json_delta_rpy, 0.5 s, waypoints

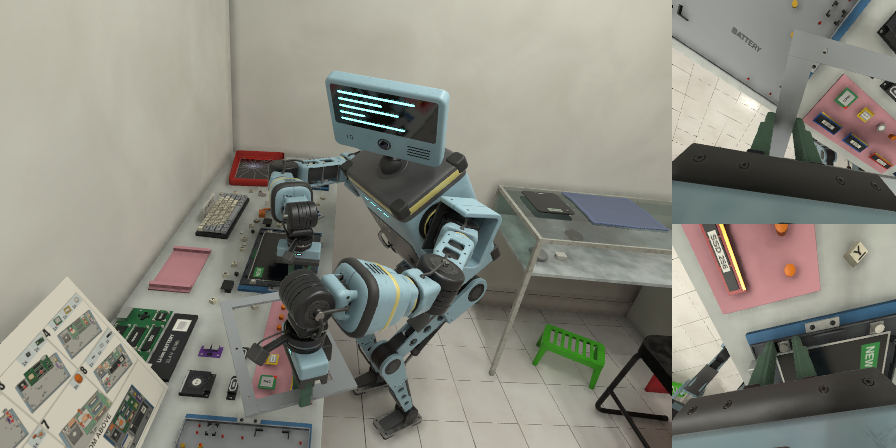R 480 104 31, 0 0 -100, 88 -47 0, 23. L 636 508 113, -1 1 -100, -9 -100 -1, 26. Base. Camera 862 983 742, -42 -77 -48, -89 44 9

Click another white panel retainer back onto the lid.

{"right": {"position": {"x": 47.2, "y": -180.9, "z": 12.8}, "rotation": {"roll": 0.2, "pitch": -0.2, "yaw": 0.0}}, "left": {"position": {"x": -0.1, "y": 0.0, "z": -0.1}, "rotation": {"roll": -0.1, "pitch": 0.0, "yaw": 0.0}, "grip": 0.00}, "base": {"forward": -0.1, "left": 0.1, "turn_left": 0.0}}
